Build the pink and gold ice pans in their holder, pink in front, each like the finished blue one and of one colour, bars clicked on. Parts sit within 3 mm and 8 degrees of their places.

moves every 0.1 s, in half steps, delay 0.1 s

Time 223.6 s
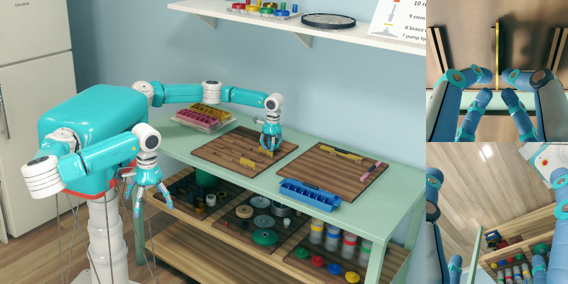C526 R455703554500600501535499594126t500427623i572500623m500572623r428500623e393662518 L568740719500600500489500599019t500516623i516500623m500484623r484500623e502688749

L498506501
L498502501
hold
hold
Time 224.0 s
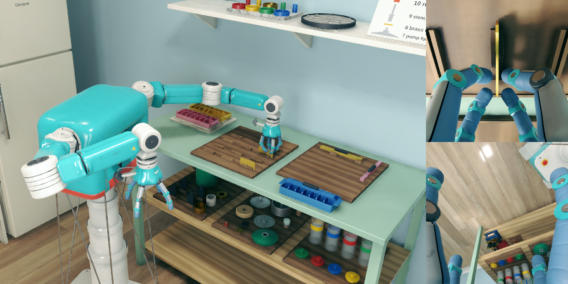C526 R455703554500600501535499594126t500427623i572500623m500572623r428500623e393662518 L568742719500600500490500599019t500516623i516500623m500484623r484500623e502689749

L498496501
Lt500497500i497500500m500504500r503500500
Lt500496500i496500500m500505500r504500500
Lt500496500m500505500
Lt500496500i496500500m500505499r504500500
Lt500496501i496500501m500505500r504500501
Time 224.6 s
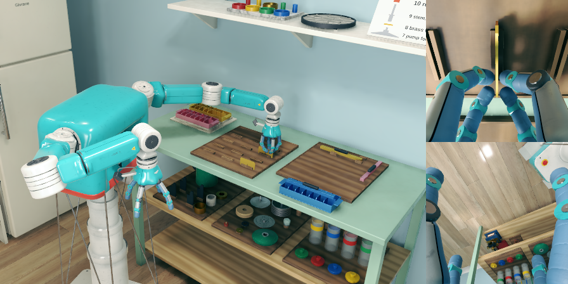C526 R455703554500600501535499594126t500427623i572500623m500572623r428500623e393662518 L568742720500600500490500599012t500513623i513500623m500488623r487500623e502689749

Lt500496500i496500500m500505500r504500500
Lt500495500i495500500m500505500r505500500
Lt500499499i497500499m500502499r503500499
Lt500491495i487500493m500513492r513500493
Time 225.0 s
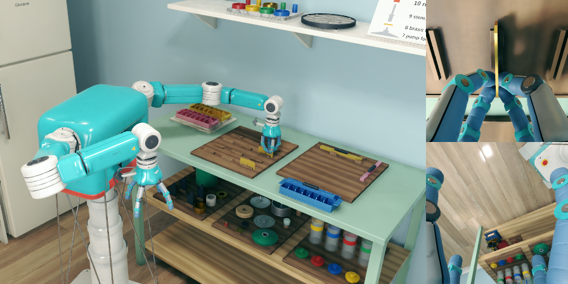C526 R455703554500600501535499594126t500427623i572500623m500572623r428500623e393662518 L568742720500600500490500599005t500509624i510500624m500491624r490500624e502689749

Lt500483489i476500483m500524482r523500483
Lt500478484i470500475m500530475r530500475
L498494501i472500477r528500477
L498488501t500480486m500528477
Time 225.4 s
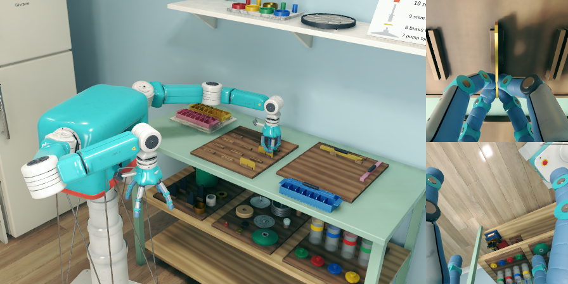C526 R455703554500600501535499594126t500427623i572500623m500572623r428500623e393662518 L568742720500600500490500599000t500507622i507500622m500493622r493500622e502689749

L498470501t500481486r527500478
L498452501
L494438510500496500500
L487434524500490500500
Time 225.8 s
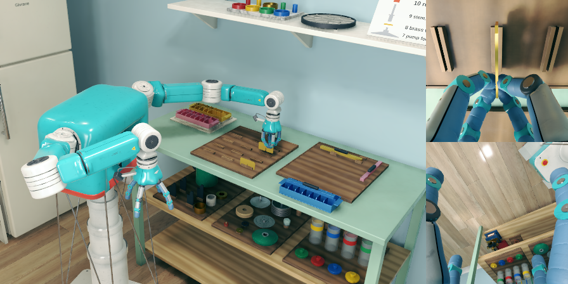C526 R455703554500600501535499594126t500427623i572500623m500572623r428500623e393662518 L568735720500600500489500599000t500507622i507500622m500493622r493500622e502686749

L472450551500480500500
L462472576500470500500
L457490588500466500500
L457496588500464500500
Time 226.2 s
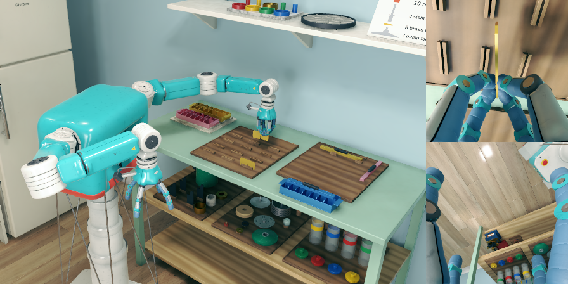C526 R455703554500600501535499594126t500427623i572500623m500572623r428500623e393662518 L562727733500600500472500596000t500507622i507500622m500493622r493500622e497681760

L456498587500464500500
L456496587500464500500
L455496589501464502500
L455496589501464502500
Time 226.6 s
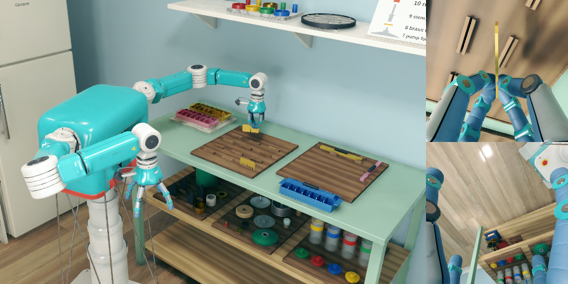C526 R455702554500600501535499594126t500427623i572500623m500572623r428500623e393662518 L551727754500600500444500583000t500507622i507500622m500493622r493500622e483677779

L456498587498466501500
L456498587498466501500
L455498589500464500500
L455496589500464500500
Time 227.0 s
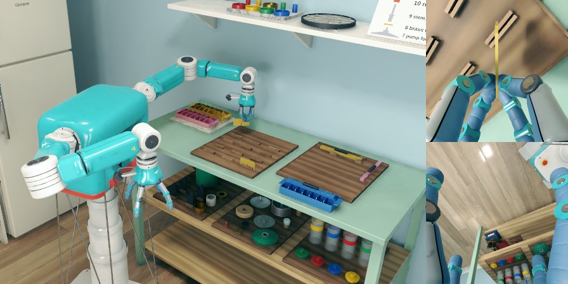C526 R455702554500600501535499594126t500427623i572500623m500572623r428500623e393662518 L542727771500600500426500567000t500507622i507500622m500493622r493500622e473672786

L456496587501464502500
L457498588501464502500
L457498588500464500500
L455496589502466499500
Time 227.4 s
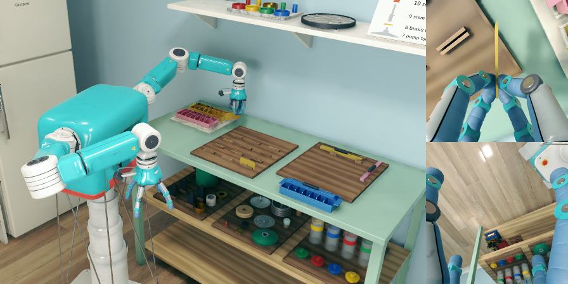C526 R455703554500600501535499594126t500427623i572500623m500572623r428500623e393662518 L533727790499600500410499545000t500507622i507500622m500493622r493500622e463664791

L454496588502466499500
L456498587500464500500
L457498588500464500500
L457498588500464500500
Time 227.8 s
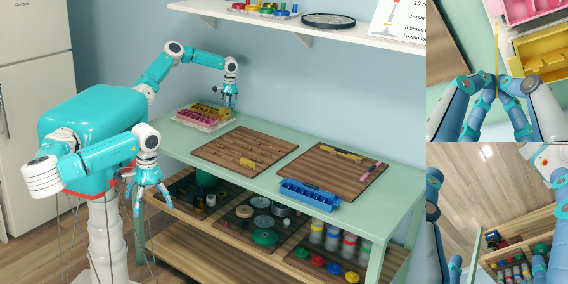C526 R455702554500600501535499594126t500427623i572500623m500572623r428500623e393662518 L522727812500600500401500516000t500507622i507500622m500493622r493500622e455656792

L456500587500466500500
L459506583500468500500
L469518561501476502500
L482526536501484502500
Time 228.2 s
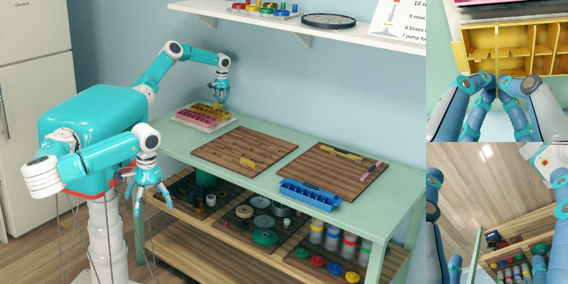C526 R455702554500600501535499594126t500427623i572500623m500572623r428500623e393662518 L514729829500600500400500492000t500507622i507500622m500493622r493500622e454657792

L491518517
L496504505502498499500
hold
hold
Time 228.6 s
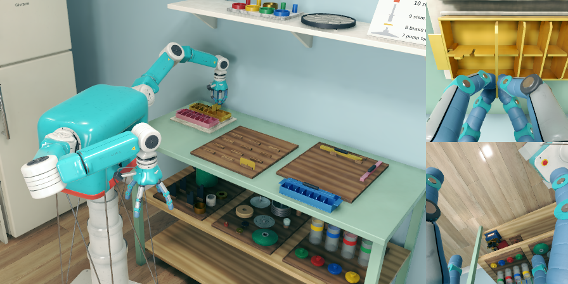C526 R455702554500600501535499594126t500427623i572500623m500572623r428500623e393662518 L513731831500600500401500489000t500507622i507500622m500493622r493500622e455658792

L501502502
L504506502
L504512502
L501516502
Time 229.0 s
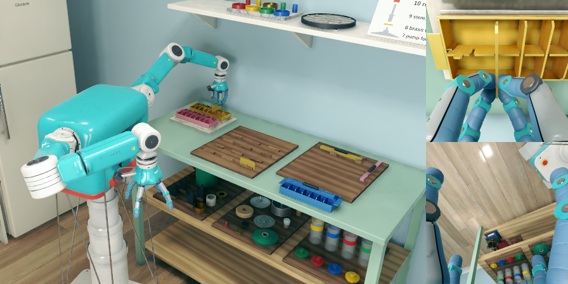C526 R455702554500600500535499594126t500427623i572500623m500572623r428500623e393662518 L514733831500600500401500489000t500507622i507500622m500493622r493500622e456660792

L498518501
L498518501499500498500
L498522501
L498524501
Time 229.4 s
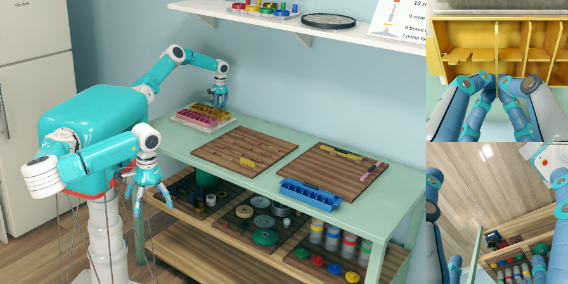C526 R455702554500600501535499594126t500427623i572500623m500572623r428500623e393662518 L513738831501600500401500489000t500507622i507500622m500493622r493500622e456662793

L499520498
L499514498
hold
L498500501
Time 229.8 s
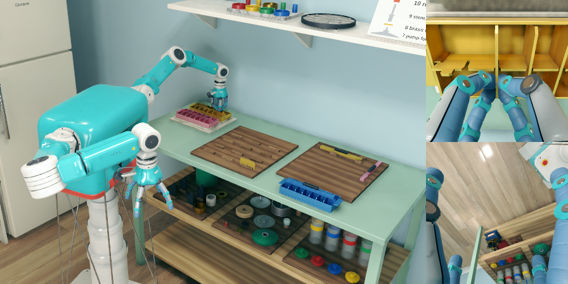C526 R455702554500600501535499594126t500427623i572500623m500572623r428500623e393662518 L513741831500600500401500489000t500507622i507500622m500493622r493500622e457663793

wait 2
L500500500t500485490i478499484m500523483r521499485
Lt500495498i492500496m500508496r508500496
Lt500501500i501500500m500499500r499500500
L498492501t500502500i502500500m500498500r498500500
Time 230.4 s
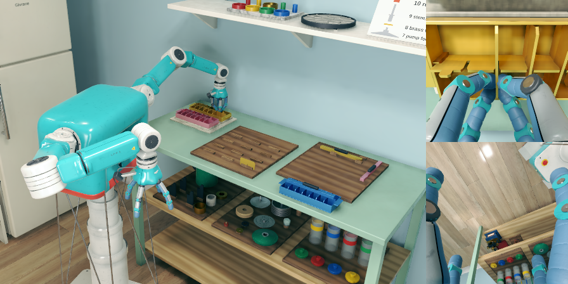C526 R455702554500600500535499594126t500427623i572500623m500572623r428500623e393662518 L513742831501600500401501489001t500507622i507500622m500493622r492500622e457663793

L498480501t500503499i503500499m500497499r497500499
L499466498t500504499i504500499m500496499r496500499
L501456490500504500500t500506500i506500500m500494500r494500500
L505454476500508500500m500494501r494500501
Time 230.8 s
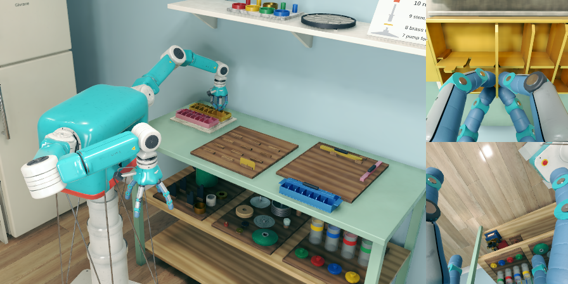C526 R455702554500600500535499594126t500427623i572500623m500572623r428500623e393662518 L513738831501600500401501489008t500511622i511500622m500490622r489500622e456661793

L514468445500518500500m500496501r497500501
L520484416498528501500
L522492401498532501500
L523496398500534500500
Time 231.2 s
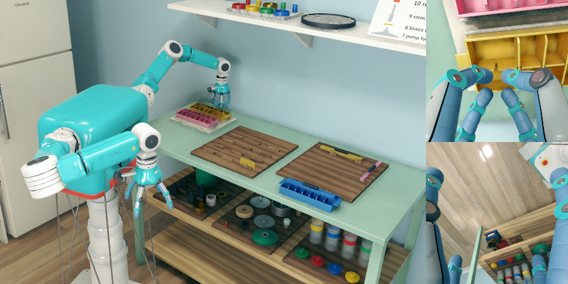C526 R455702554500600500535499594126t500427623i572500623m500572623r428500623e393662518 L517731817500600500400500505018t500516623i516500623m500484623r484500623e453654791

L523498398500534500500e498502501
L523498398500532500500
L525498397497532499500
L522498396498534501500
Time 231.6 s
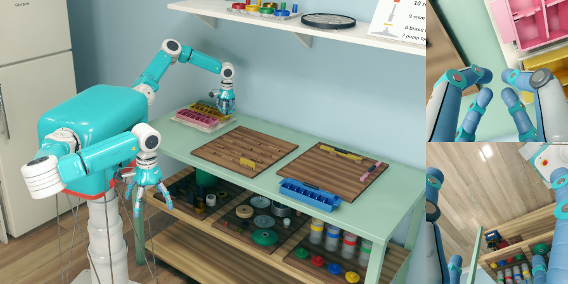C526 R455702554500600500535499594126t500427623i572500623m500572623r428500623e393662518 L522731794500600500405500530018t500516623i516500623m500484623r485500623e454655791

L522498396500534500500
L523498398500532500500
L523498398498532501500
L523498398497534499500
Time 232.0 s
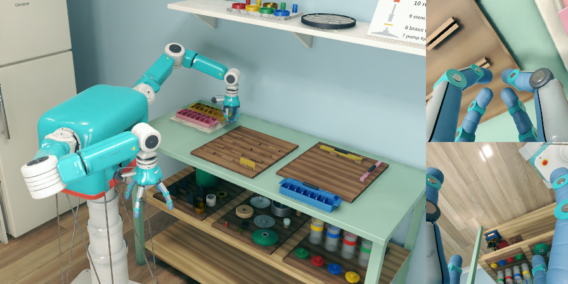C526 R455702554500600500535499594126t500427623i572500623m500572623r428500623e393662518 L527731772500600500415500553018t500516623i516500623m500484623r485500623e461662791

L523498398499534498500
L523498398500534500500
L523498398500534500500
L523498398500532500500
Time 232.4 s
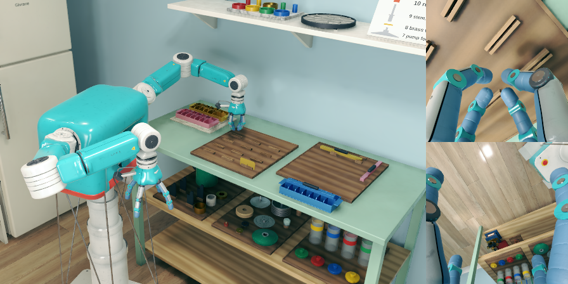C526 R455702554500600500535499594126t500427623i572500623m500572623r428500623e393662518 L533731749500600500432500573018t500516623i516500623m500484623r485500623e473673786

L522498396500532500500
L522498396500534500500e563534446
L523498398500534500500e559528439
L523496398500534500500
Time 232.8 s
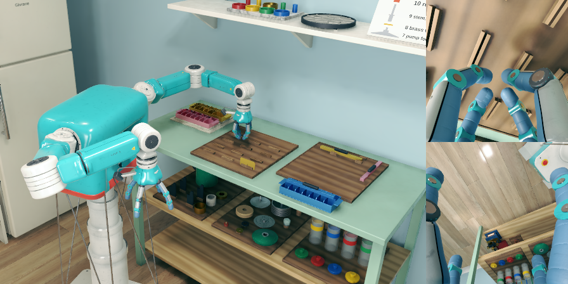C526 R455703554500600500535499594126t500427623i572500623m500572623r428500623e393662518 L538731729500600500450500586018t500516623i516500623m500484623r485500623e484680778

L521498399500532500500
L521500399499532498500
L521504402499532498500
L518510410500530500500
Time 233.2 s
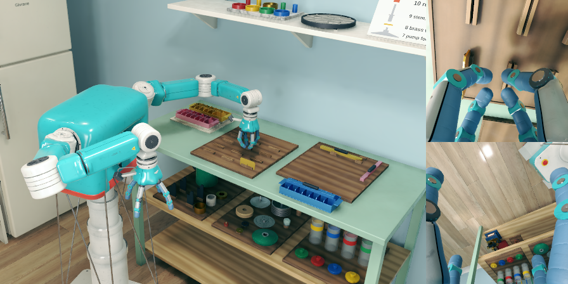C526 R455703554500600500535499594126t500427623i572500623m500572623r428500623e393662518 L544732704500600500476500597018t500516623i516500623m500484623r485500623e499686757

L513522436500520500500
L507530465499512498500
L503520489
hold
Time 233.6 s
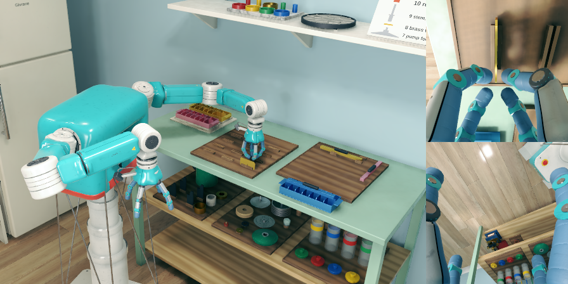C526 R455703554500600500535499594126t500427623i572500623m500572623r428500623e393662518 L547737692500600500490500599018t500516623i516500623m500484623r485500623e502689748

hold
hold
L498514501t500496500i496500500m500504500r504500500
L498528501
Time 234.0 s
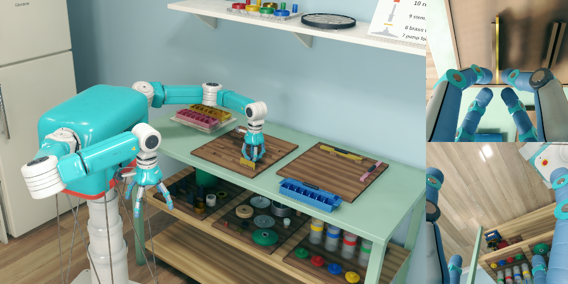C526 R455702554500600501535499594126t500427623i572500623m500572623r428500623e393662518 L547738692500600500490500599018t500516623i516500623m500484623r485500623e502689748

L498522501t500496500m500505500r504500500
L498508501t500496500i496500500m500505500r505500500
Lt500496500i496500500m500505500r505500500
Lt500496500i496500500m500505500r505500500
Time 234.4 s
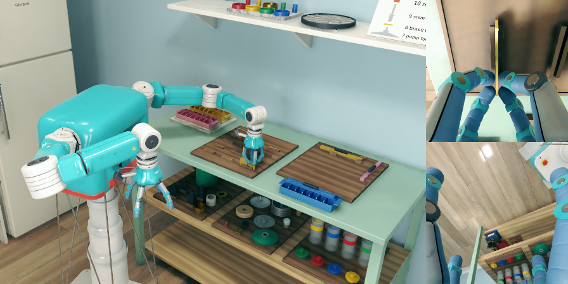C526 R455703554500600501535499594126t500427623i572500623m500572623r428500623e393662518 L547742692500600500490500599007t500510623i511500623m500490623r490500623e502692748

Li495500500m500501500r501500500
Lt500496498i493500497m500507496r507500496
Lt500488492i482500488m500519487r519500487
L498496501t500481486i473500478m500528478r528500478
L498488501t500480486i472500477m500529477r529500477
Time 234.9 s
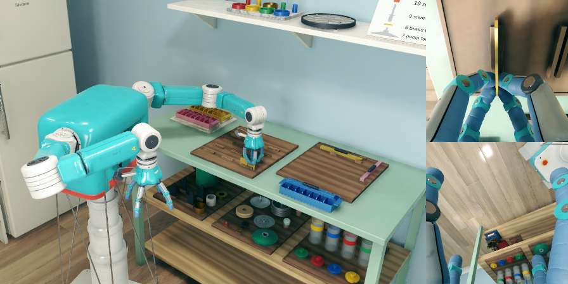C526 R455703554500600501535499594126t500427623i572500623m500572623r428500623e393662518 L547742692500600500490500599002t500507622i508500622m500492622r492500622e502692748

L498470501i474500479
L499452503t500482487
L497438511500502500500
L492434526500508500500
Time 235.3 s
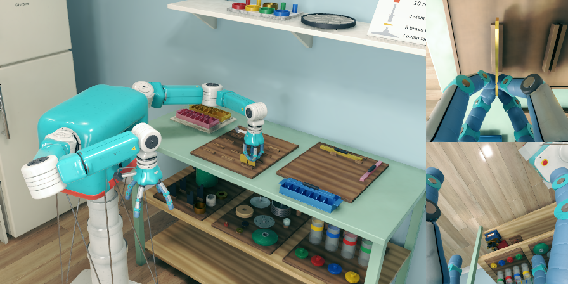C526 R455703554500600501535499594126t500427623i572500623m500572623r428500623e393662518 L547737692500600500490500599000t500507622i507500622m500493622r493500622e502689749

L483450554500520500500
L476470582500528500500
L474488597498534501500
L473496600498536501500
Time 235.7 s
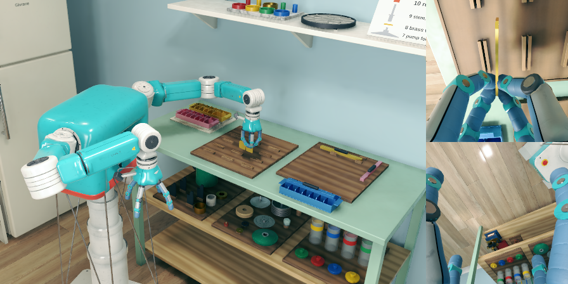C526 R455703554500600501535499594126t500427623i572500623m500572623r428500623e393662518 L544727703500600500503500600000t500507622i507500622m500493622r493500622e498683758

L472498601501536502500
L472496601500536500500
L472496601500536500500
L472498601500536500500
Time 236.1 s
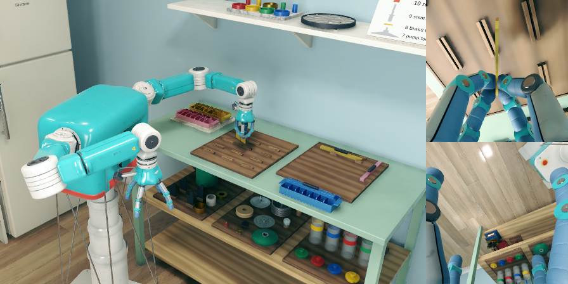C526 R455703554500600501535499594126t500427623i572500623m500572623r428500623e393662518 L537726728500600500533500594000t500507622i507500622m500493622r493500622e482677779

L473498600500536500500
L473496600500536500500
L473496600500536500500
L473498600500536500500
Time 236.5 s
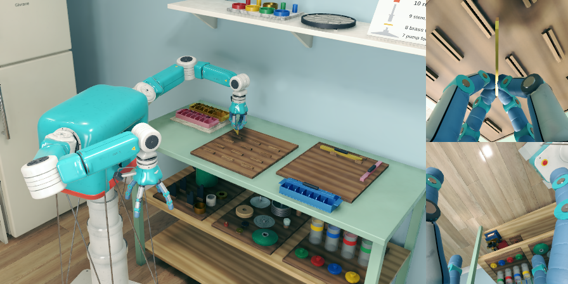C526 R455702554500600501535499594126t500427623i572500623m500572623r428500623e393662518 L531726750500600500557500582000t500507622i507500622m500493622r493500622e468667789

L472498601500536500500
L472498601500536500500
L472496601502536499500i474500478
L473496600502536499500
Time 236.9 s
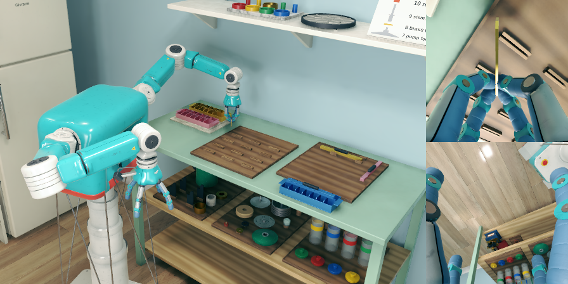C526 R455702554500600501535499594126t500427623i572500623m500572623r428500623e393662518 L525726772500600500577500563000t500507622i507500622m500493622r493500622e456656791

L473498600500536500500m499527479
L472498601500536500500
L472498601500538500500
L472498598500538500500e483496503
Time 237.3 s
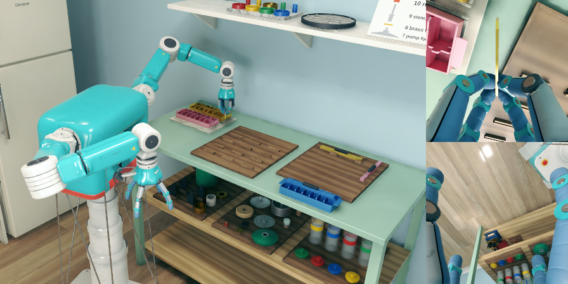C526 R455702554500600501535499594126t500427623i572500623m500572623r428500623e393662518 L519726794500600500591500541000t500507622i507500622m500493622r493500622e450650790

L472500598502536499500
L474504593502534499500
L481516570501526502500
L490524541501516502500
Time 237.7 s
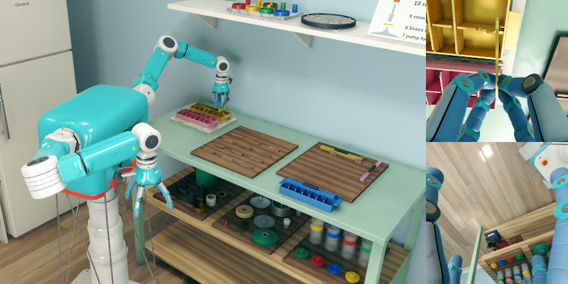C526 R455702554500600501535499594126t500427623i572500623m500572623r428500623e393662518 L514727812500600500598499518000t500507622i507500622m500493622r493500622e448650791

L495518519500508500500
hold
hold
hold
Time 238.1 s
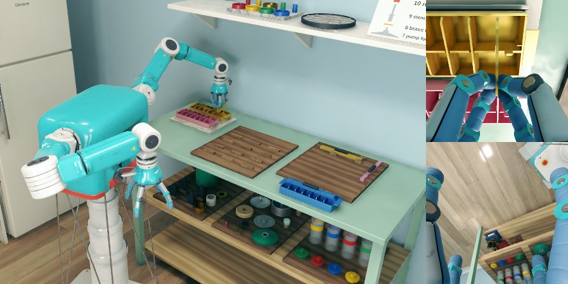C526 R455702554500600501535499594126t500427623i572500623m500572623r428500623e393662518 L512731818500600500599500511000t500507622i507500622m500493622r493500622e450653792

hold
hold
L495508499m499527479
L493518497m499527479
L496522498m499527479r527500478
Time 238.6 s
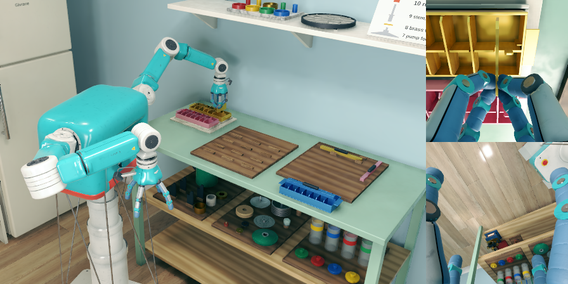C526 R455702554500600500535499594126t500427623i572500623m500572623r428500623e393662518 L512732817500600500599500511000t500507622i507500622m500493622r493500622e450653792

L497522499m499527479
L498526501m499527479
L500528500m499527479
L499522498m498527479
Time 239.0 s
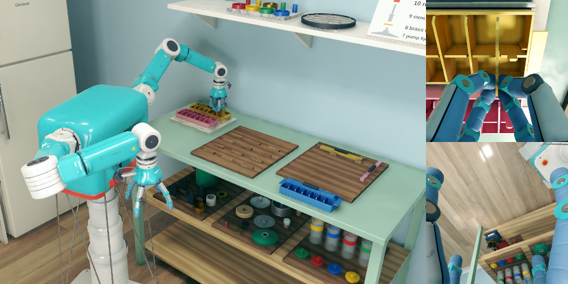C526 R455702554500600500535499594126t500427623i572500623m500572623r428500623e393662518 L512738818500600500599500511000t500507622i507500622m500493622r493500622e451655792

L497512499m498527479
Lm498527479
Lm498527479
Lm498527479
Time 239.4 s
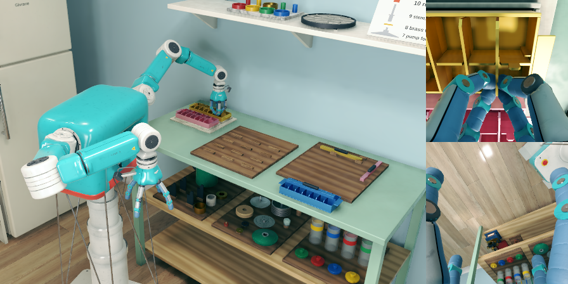C526 R455702554500600500535499594126t500427623i572500623m500572623r428500623e393662518 L512741818500600500599500511000t500507622i507500622m500493622r493500622e452655792

Lm498527479
L499500498t500486490i479500485m499521485r522500485
L499502498t500495497i492500496m499508496r508500496
L499506498t500501500i501500500m500499500r499500500
L498502501t500502500i502500500m500498500r498500500
L498494501t500503500i503500500m500497500r497500500
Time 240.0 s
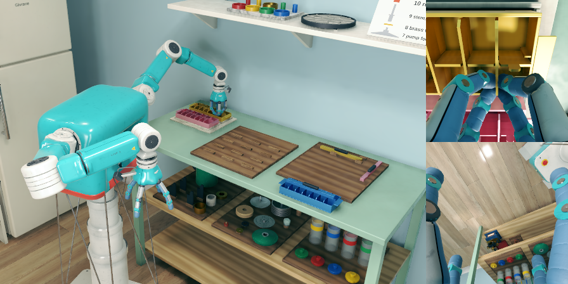C526 R455702554500600500535499594126t500427623i572500623m500572623r428500623e393662518 L512742817500600500599500511004t500509622i509500623m500492623r492500623e452656792

L497480499t500504500i504500500m500496500r496500500
L499464498t500505500i505500500m500494500r494500500
L500452500t500505500i505500500m500494500r494500500
L500450500t500503501m500496501r496500501
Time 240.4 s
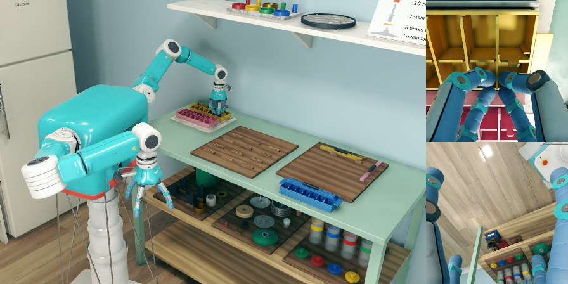C526 R455702554500600500535499594126t500427623i572500623m500572623r428500623e393662518 L512737817500600500599500511013t500513622i513500622m500487622r487500622e450653792

L500452500i502500501
L501456502
L498472501
L498490501
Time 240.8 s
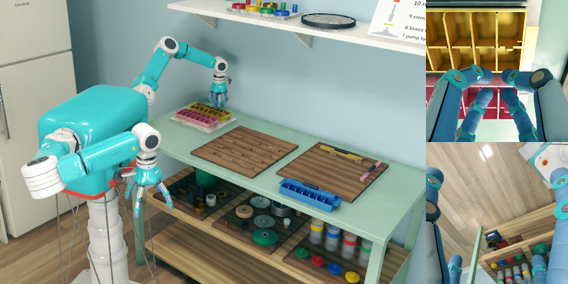C526 R455702554500600500535499594126t500427623i572500623m500572623r428500623e393662518 L512728817500600500599500511018t500516623i516500623m500484623r484500623e449651791

hold
hold
L500478500
L500456500
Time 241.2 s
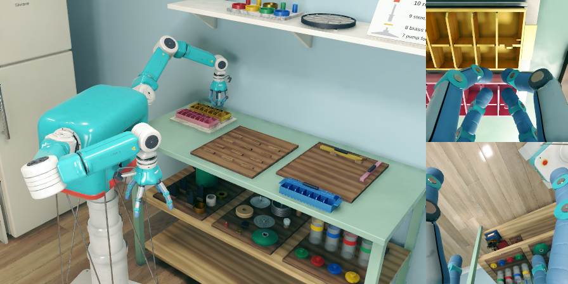C526 R455702554500600500535499594126t500427623i572500623m500572623r428500623e393662518 L512726817500600500599500511018t500515623i516500623m500484623r484500623e448650791

L498450501
L498456501
L500474500
L500490500
